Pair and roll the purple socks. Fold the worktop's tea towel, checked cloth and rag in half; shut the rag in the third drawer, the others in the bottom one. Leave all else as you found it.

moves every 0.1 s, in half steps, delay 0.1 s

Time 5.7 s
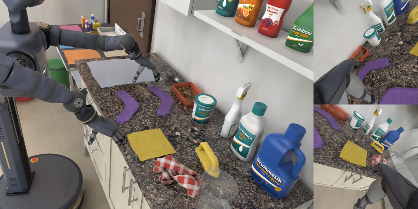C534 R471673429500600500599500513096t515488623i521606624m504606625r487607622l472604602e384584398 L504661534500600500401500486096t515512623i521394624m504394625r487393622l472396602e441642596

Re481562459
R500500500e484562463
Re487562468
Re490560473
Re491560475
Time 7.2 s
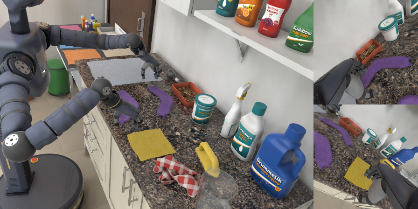C534 R490668456500600500591500541049t515515624i521578626m504579625r488579622l473580609e416653395 L510664553500600500406500467047t515484624i521422626m504422625r488422622l473421609e439644604

R548496575500476500500t500499500i500498500m500498500l500500499 L513514540500488500500t501489498i500506499m500503499r500505500l500504500
R549496573500476498500t500503500i500496500m500496500r500497500l500497500 L514514538500488500500t500497500i500503500m500503500r500502500
R547498571500474498500t500505499m500498499 L512514536500488500500
R545498572500474498500t501520496i500489498m500495499r500498500 L509514531500488500500t500493500i500505500m500503500
R545498572500476500500t500501500i500498500m500499500 L508516529500488500500t499500500i501500500
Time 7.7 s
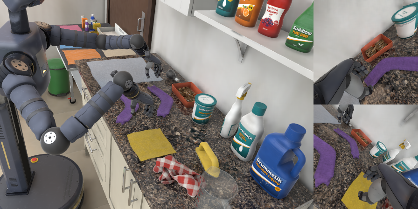C534 R503667476500600500579500561037t515523624i521573625m504576625r488575622l473577609e435658412 L514667563500600500410500456036t515479624i521428625m504427625r488427622l472425609e437646607

R545500572500476500500t500497501i500501500 L508516527500490500500i500499500
R543506572500474498500 L509518525500490500500
R543512572500474498500 L507520522500492500500t500502500
R543518572500474498500 L506522520502492499500
R541522571500474498500 L506524518502492499500e497506505
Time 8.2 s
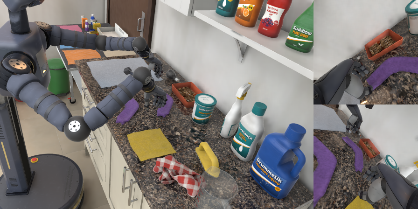C534 R514668493500600500564500577040t515520624i521574625m504575625r488575622l473577609e445657427 L515672569500600500414500449037t515479624i521427625m504427625r488427622l472425609e436647608

R539530571500472500500 L506526518500492500500e497506505
R539534571500472500500 L506528518500492500500e497508503
R539540571500472498500 L505532515500492500500
R539544571500472498500 L504532511500494500500
R537548570500472500500 L504532509500494500500
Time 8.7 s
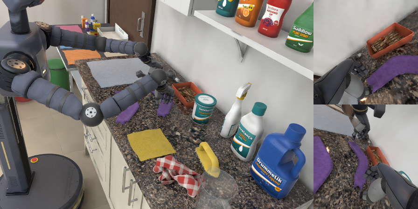C534 R525678512500600500542500591040t515520624i521574625m504575625r488575622l473577609e454655447 L517680573500600500418500443037t515479624i521427625m504427625r488427622l472425609e435650609

R531540561500476498500 L503528507
R517522533500488498500 L501516504500498500500
hold
hold
hold
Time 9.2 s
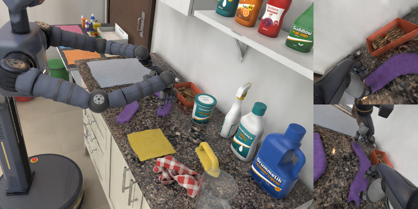C534 R530684522500600500529500596040t515520624i521574625m504575625r488575622l473577609e457651463 L518684575500600500419500441037t515479624i521427625m504427625r488427622l472425609e435652609

hold
R500512502 L500512500
R498522501 L500522498
R496528499 L501528496
R498526500 L503528497
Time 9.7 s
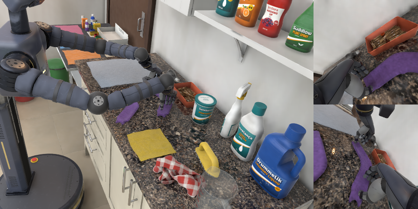C534 R530687522500600500529500596040t515520624i521574625m504575625r488575622l473577609e457652463 L518687574500600500419500441037t515479624i521427625m504427625r488427622l472425609e434653609

R498528500 L503528497
R498524501 L502524499
R498516500 L500516498
hold
hold
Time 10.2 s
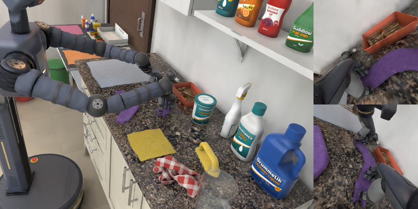C534 R529693522500600500529500596040t515520624i521574625m504575625r488575622l473577609e456656463 L518693574500600500419500441037t515479624i521427625m504427625r488427622l472425609e434656608

hold
R500502500 L500500500
R500504500 L500502500
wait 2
Rt500504500i500496500m500496500r500495500l500496500 Lt500497500i500505500m500503500r500504500l500503500
Rt500505500i500495500m500495500 Lt500496500m500504500r500505500l500504500
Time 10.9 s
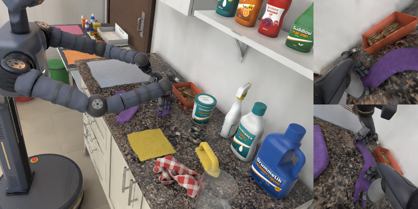C534 R529693522500600500529500596040t515520624i521574625m504574625r488575622l473577609e456656463 L518693574500600500419500441037t515479624i521427625m504427625r488427622l472425609e434657608

Rt500505500r500495500l500495500 Li500505500m500504500r500505500l500504500
Rt500505500i500495500m500495500r500495500l500495500 Lt500496500i500506500m500504500r500505500l500505500
Rt500504500i500495500m500495500r500495500l500495500 Lt500497500i500505500m500504500r500505500l500505500
Rt500504500i500495500m500495500r500495500l500495500 Lt500497500i500506500m500504500r500505500l500505500
Rt500505500i500495500m500495500r500495500l500495500 Lt500497500i500506499m500504500r500505500l500506500
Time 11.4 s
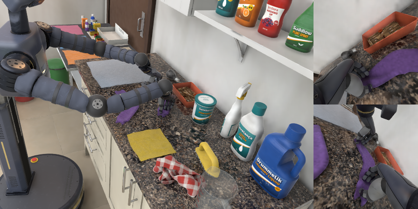C534 R529693522500600500529500596025t515527625i521566625m504567625r488566622l472569609e456656463 L518693574500600500419500441024t515474624i521435626m504434625r488435622l472432609e434657608

Rt500505500i500495500m500495500r500495500l500495500 Lt500496500i500506500m500504500r500505500l500506500
Rt500505500i500495500m500495500r500495500l500495500 Lt500496500i500505500m500504500r500505500l500506500
Rt500505500i500495500m500495500r500494500l500495500 Lt500496500i500504500m500504500r500505500l500506500
Rt500505500i500495500m500495500r500494500l500495500 Lt500496500i500506500m500504500r500505500l500506500
Rt500505500i500494500m500495500r500494500l500495500 Lt500496500i500505500m500504500r500505500l500506500
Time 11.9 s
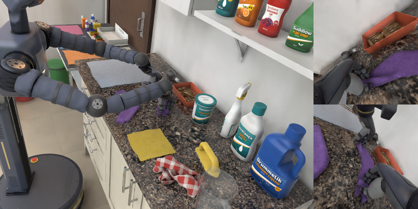C534 R529693522500600500529500596011t515533625i521559626m504560625r488558622l472561609e456656463 L518693574500600500419500441013t515469624i521443625m504440625r488442622l472441610e434657608

Rt500505500i500494500m500495500r500494500l500495500 Lt500496500i500505500m500504500r500505500l501506500
R500502500t500505500i500494500m500495500r500494500l500494500 Lt499495500i500506499m500504500r500506500l501506500
Rt500506500i500493500m500494500r500494500l500494500 Lt499495500i500506499m500504500r500506500l500506500
Rt500507499i500493498m500494499r500495500l500494500 Lt499495500m500504500r500506500
Rt500509499i500493498m500494499l501495500 Lt500493500m500504501
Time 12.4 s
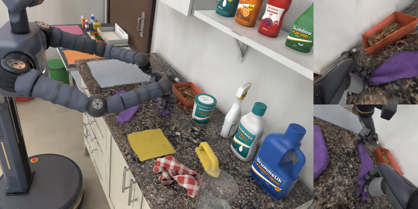C534 R529693522500600500529500596002t515537625i521554627m504554626r487550622l472554609e456656463 L518693574500600500419500441003t515465625i521449626m504445625r488450622l472449610e434657608

Rt500506498i500495498m500498499 Lt500492499m500505500
Rt501520493i499489496m500495498 Lt500497499i500503499m500505500
Rt503533485i497482492m501492495 Lt500489497i499506498m500503499
Rt505541479i497478489m501489494 Lt502475491i498513495m500505497
Lt504463483i497519491m501508494
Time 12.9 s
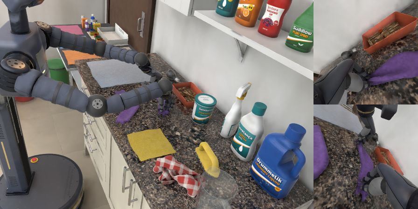C534 R529693522500600500529500596000t515538625i523550626m504551626r487547622l473549609e456656463 L518693574500600500419500441000t515465626i521449626m504450626r488453622l472451610e434657608

Lt505459479i497522489m501510494
hold
Lt504461480
Li496523489
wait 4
R498478500 L498478500
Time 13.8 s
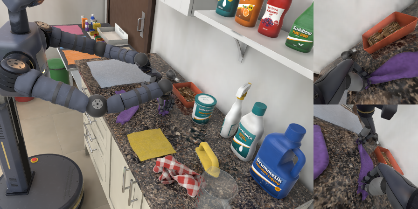C534 R529693522500600500529500596000t514539625i521552626m503551626r487547622l473549609e456656463 L518693574500600500419500441000t516462625i522448626m505449626r488453622l472451610e434657608

R494454499 L494454499
R489444495 L489446495e504472509
R485452494 L485454492
R483466494 L483466492
R481478492 L481480492
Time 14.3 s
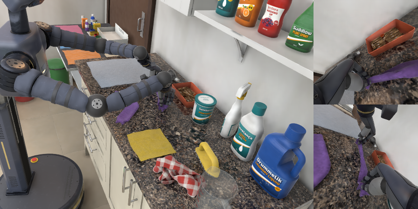C534 R526682521501600500529500596000t513539625i521552626m503551626r487547622l473549609e456654459 L515682572500600500419500441000t516462625i522447626m505449626r488453622l472451610e435652609

R474488488 L478486489
R466488486e489514458 L471488485500502500500
R459490480500502500500e489516452 L463490483
R454490479 L459492480500504500500
R450494478500504502500 L458492480
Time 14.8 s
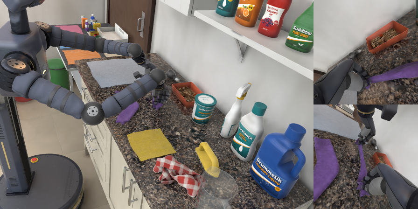C534 R518679517501600500530500595000t513539625i521552626m503551626r487547622l473549609e454657451 L508679569501600500419501442000t516462625i522447626m505449626r488453622l472451610e434652611

R450494476 L455494481500504502500
R452496476500504500500 L456496479
R452496476 L456498479500504500500
R452498476500502502500 L458498480
R454500479501502502500 L459500480500502502500e497500505
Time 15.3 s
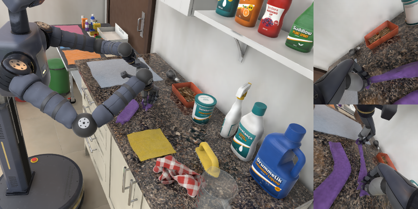C534 R505678511501600500533500594000t513539625i521552626m503551626r487547622l473549609e449662439 L496678563501600500417501445000t516462625i522447626m505449626r488454622l472451610e432655613

R457502482502502500500 L461502481500502502500e498490508
R459504482500502500500 L461504483e499482512
R458508480 L461506483500502500500e499482512
R458510480500502502500 L461508481500504500500e499482512
R457512482500504502500 L461512481e500482510
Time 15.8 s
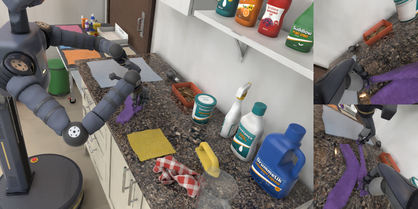C534 R493679506500600500535500594000t513539625i521552626m503551626r487547622l473549609e443666429 L486679558501600500416501446000t516462625i522447626m505449626r488454622l472451610e431652616

R459512482 L463512481500502502500e503478505
R459514480500502500500 L463514483500502502500e503478503
R461516483 L465514484e503480503
R474510490 L476510488e501490502
hold
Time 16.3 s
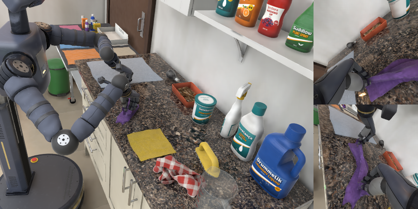C534 R482683501500600500537500593000t513539625i521552626m503551626r487547622l473549609e435669420 L476683553500600500415500448000t516462625i522447626m505449626r488454622l472451610e432647617

hold
hold
hold
hold
R504508501 L503508503
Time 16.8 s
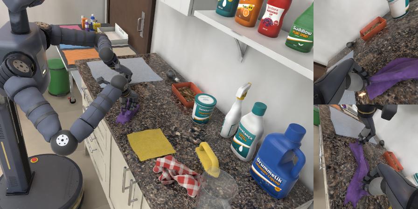C534 R482683501500600500537500593000t513539625i521552626m503551626r488547622l473549609e435669420 L476683553500600500415500448000t516462625i522447626m505449626r488454622l472451610e432647617

R507518504 L507518506e499492504
R507522504 L507522506e499488506
R503520503 L503518503e499490504
R498518500 L500518500
R494518499 L497516497
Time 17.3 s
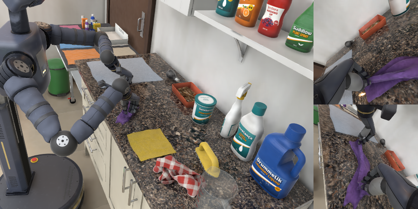C534 R483687502500600500537500593000t513539625i521552626m503551626r488547622l473549609e434670420 L477687554500600500415500448000t516462625i522447626m505449626r488454622l472451610e432645618

R493516496 L493516496
R489516493 L487516495
R484516490 L483516492
R482514490 L482514490
L487508493
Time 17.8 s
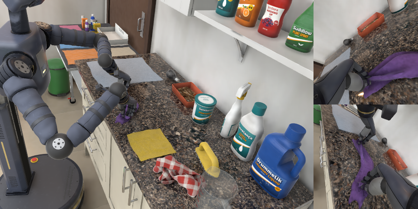C534 R481692500500600500537500593000t513539625i521552626m503551626r488547622l473549609e431672418 L474692553500600500415500448000t516462625i522447626m505449626r488454622l472451610e431648618

R497502497
hold
hold
hold
R498500500t506535483i498480491m501492496r500502500l499502500 Lt503465483i497521491m500507496r500498500l500498500
Rt503515493i499496498m501504499r500507500l497511501 Lt501484492i499505497m499496498r499489501l498489501
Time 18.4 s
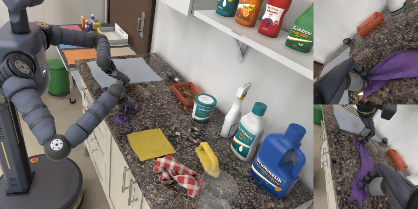C534 R480692500500600500537500593000t513539625i521552626m503551626r488547622l473549609e430672417 L473692552500600500415500448000t516462625i522447626m505449626r488454622l472451610e431649617

Rt502489499i500517501m501514500r499523501l498524501 Lt500510499i499485500m499486500r499480501l498476501
Rt501477500i500523499m501519500r499526500l500525500 Lt500521499i499479500m499481500r499471501l500476500
Rt502473500i500523498m500517499r500520500 Lt500525500i499475498m500477500r501479500
Rt500483500i500514498m500514500r501511499l501508499 Lt500517500i500484498m500486500r501490499l501492499
Rt500495500i500505500l501505499 Lt500506500i500494499r501497498l501495499
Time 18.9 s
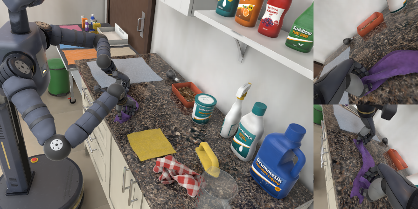C534 R479692500500600500537500593033t515522625i521572626m504569625r487572622l471574610e429672417 L473692552500600500415500448033t515477624i521430626m504430625r487426623l471427610e431649617

Rm500504500 Lr500499499
Rm500501500 Lt500499500
Ri500499500
hold
hold
R500480500 L500476500e505470503
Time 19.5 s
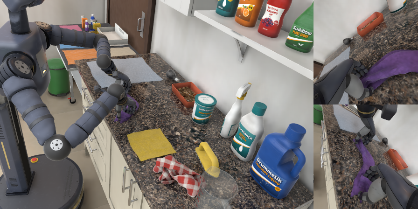C534 R479692500500600500537500593044t515517625i521576625m504576625r488577622l472579609e429672417 L473692552500600500415500448045t515483624i521424625m504423625r487423622l472422609e431649617

R500462498 L500452502e509442504
R500458498 L501446504e506436508
R499468498 L499454506e502442509
R500478498 L500460510500502500500e498444510
R500486498 L498466516500504500500e492450517
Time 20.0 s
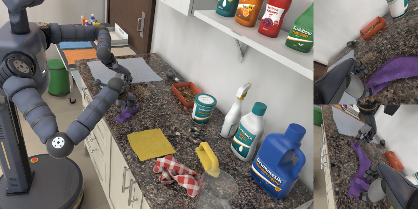C534 R480684499500600500537500593044t515517625i521576625m504577625r488577622l472579609e432669417 L473681553500600500414500448045t515483624i521424625m504423625r487423622l472422609e432634619

R500490498 L497470520500508500500e484464525
R499492498 L494470525500510500500e478474532
R499494498500498500500e503496497 L493472531500514500500e475486537
R500492498 L493472537500516500500e468490542
R500494498500498500500 L490476543500520500500e457490552
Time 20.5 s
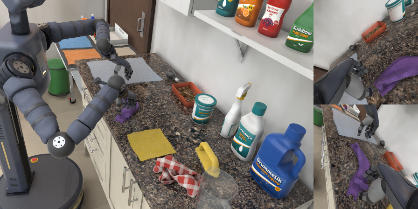C534 R480681498500600500536500593044t515517625i521576625m504577625r488577622l472579609e433667416 L472673561500600500409500458045t515483624i521424625m504423625r487423622l472422609e426627628

R499496498500498500500 L489480547500522500500
R499496496500496500500 L488480553500526500500
R501494496500496500500 L489480557500528500500
R499496498500496500500 L485486562500530500500
R499496498500496500500 L484488566500532500500
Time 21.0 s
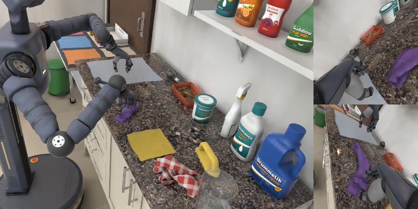C534 R480681498500600500533500594044t515517625i521576625m504577625r488577622l472579609e433667416 L469668575500600500402500481045t515483624i521424625m504423625r487423622l472422609e409627644

R499498496500496500500 L484492570500534500500
R499500496500496500500 L484496568500534500500
L489498545500522500500
hold
hold
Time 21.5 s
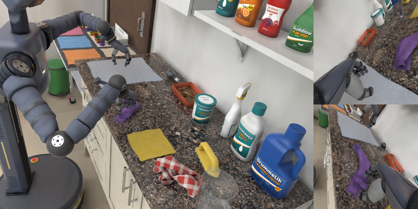C534 R479680497500600500531500595044t515517625i521576625m504577625r488577622l472579609e433667416 L466667589500600500400500503045t515483624i521424625m504423625r487423622l472422609e392629653

hold
hold
hold
R500498502
hold
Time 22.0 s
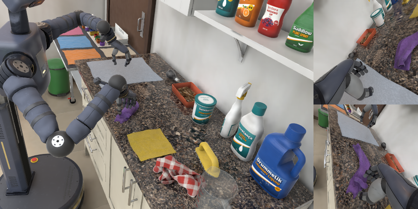C534 R479680497500600500531500595044t515517625i521576625m504577625r488577622l472579609e433667416 L466667588500600500400500503045t515483624i521424625m504423625r487423622l472422609e392629653

R500500500
hold
hold
R498508508502498499500
R497518514505498497500
R496522516507498497500
